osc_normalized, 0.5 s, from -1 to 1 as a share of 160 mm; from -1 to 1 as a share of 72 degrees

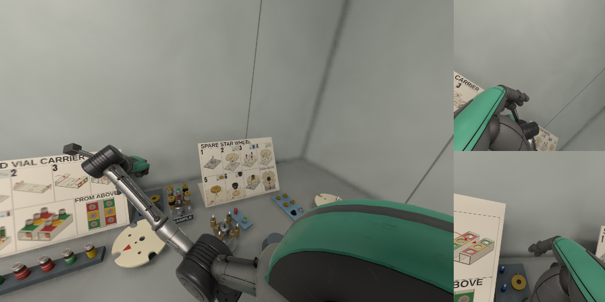R 659 -163 1048, 37 4 -93, 57 -79 20, 96, tips 15 -12 123, 24 105 125, 6 106 126, -10 40 66, -21 39 59. L 461 110 1292, -24 -97 1, -95 24 -19, 96, tips 15 12 123, 21 -106 124, 4 -106 125, -13 -107 122, -28 -104 102. Base. Head -46 22. Camera 98 -66 1386, 62 -67 -41, -71 -70 5

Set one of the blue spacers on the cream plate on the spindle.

[0.014, -0.006, -0.309, -0.025, 0.225, 0.010, -0.33, 0.001, 0.142, 0.008, 0.003, -0.119, 0.004, 0.000, -0.133, -0.002, 0.000, 0.000, 0.000, 0.000, 0.000, 0.000, 0.000, 0.000, 0.000, 0.000, 0.000, 0.000, -1.00, 0.000, 0.000, 0.000, 0.000, 0.000, 0.000, 0.000, 0.000, 0.000, 0.000, 0.000, 0.000, 0.000, 0.000, 0.000, 0.000, 0.000, 0.000, 0.000, 0.000]
